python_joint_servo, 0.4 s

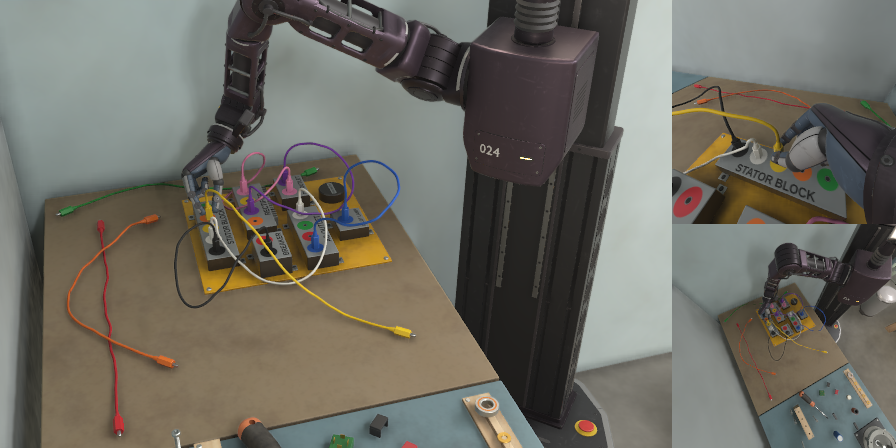R joints 135 37 123 119 -68 -66 -104, 350 -451 64, 44 47 -76, 70 -71 -3, 2, tips 12 29 105, 13 50 106, 6 37 56, -9 35 50, -18 34 45. Torso joints 569. Base. Camera 1316 340 829, -73 -41 -55, -48 88 -1
arm.servo_j([2.364, 0.638, 2.139, 2.072, -1.181, -1.159, -1.807])
arm.gripper.move(0.002)
arm.move_thumb(0.012, 0.029, 0.105)
arm.move_index(0.013, 0.050, 0.106)
arm.move_middle(0.006, 0.037, 0.056)
arm.move_ring(-0.009, 0.035, 0.050)
arm.move_little(-0.018, 0.034, 0.045)
torso.move(0.569)
base.move(0.000, 0.000, 0.000)

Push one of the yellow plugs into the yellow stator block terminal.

arm.servo_j([2.362, 0.636, 2.144, 2.072, -1.177, -1.157, -1.808])
arm.gripper.move(0.000)
arm.move_thumb(0.013, 0.037, 0.103)
arm.move_index(0.014, 0.043, 0.104)
arm.move_middle(0.006, 0.037, 0.055)
arm.move_ring(-0.009, 0.035, 0.049)
